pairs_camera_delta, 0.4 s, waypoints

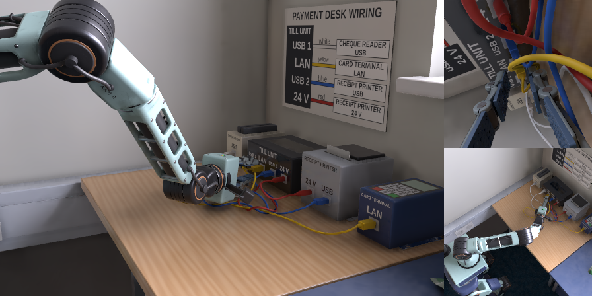R 66 54 1143, 48 -6 88, -13 98 14, 27. Camera 372, 0 -97 -24

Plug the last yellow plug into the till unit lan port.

position x=-46 y=-51 z=-69 rotation rx=-23.4 ry=-2.2 rz=-10.0
